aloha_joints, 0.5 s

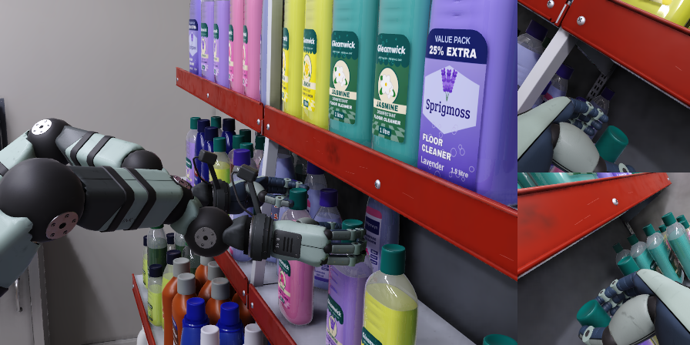R joints 136 3 44 80 63 33 91, 704 -134 217, 96 26 -9, 26 -97 0, 25, tips 13 16 104, 17 54 105, 4 55 105, -11 62 102. L joints 129 22 63 91 37 44 52, 691 60 218, 77 -63 -9, -64 -77 -4, 60, tips 13 -3 104, 18 -75 106, 3 -75 105, -11 -76 102. Torso joints 786. Camera 318 -917 513, 29 93 -24, 95 -30 1
[2.243, 0.383, 1.093, 1.588, 0.649, 0.766, 0.910, 0.75, 0.013, -0.003, 0.104, 0.018, -0.075, 0.106, 0.003, -0.075, 0.105, -0.011, -0.076, 0.102, 2.381, 0.047, 0.768, 1.394, 1.103, 0.579, 1.592, 0.32, 0.013, 0.016, 0.104, 0.017, 0.054, 0.105, 0.004, 0.055, 0.105, -0.011, 0.062, 0.102, 0.786]

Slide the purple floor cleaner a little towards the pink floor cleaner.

[2.335, 0.543, 1.119, 1.881, 0.803, 0.844, 1.031, 0.74, 0.013, -0.004, 0.104, 0.018, -0.075, 0.106, 0.003, -0.075, 0.105, -0.010, -0.076, 0.102, 2.403, 0.050, 0.775, 1.387, 1.102, 0.559, 1.572, 0.13, 0.015, 0.043, 0.096, 0.016, 0.035, 0.098, 0.004, 0.045, 0.101, -0.011, 0.058, 0.101, 0.786]
